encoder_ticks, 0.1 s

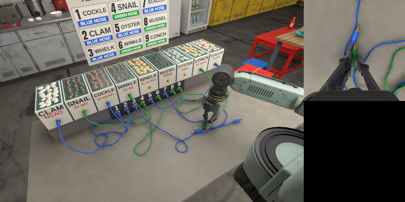R joints 94 85 -83 129 96 -95 -63, 541 -157 20, -2 11 -99, 99 16 0, 14. Torso joints 621. Base. Camera 213 267 608, 68 -31 -67, -47 -88 -6
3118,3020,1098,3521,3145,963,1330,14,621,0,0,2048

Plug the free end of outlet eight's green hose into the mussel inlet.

3118,3018,1096,3523,3140,966,1331,0,620,0,0,2048
